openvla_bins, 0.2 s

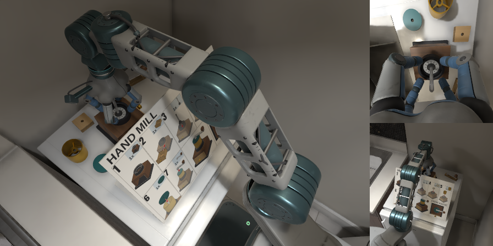R -205 -46 672, -7 50 86, -3 -87 50, 63, tips 0 -41 157, 41 0 157, 0 41 157, -41 0 157. Base. Camera 696, 5 -49 -87

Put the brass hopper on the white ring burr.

128 124 121 128 128 128 101 128 128 128 128 128 128 128 128 128 128 128 128 128 128 128
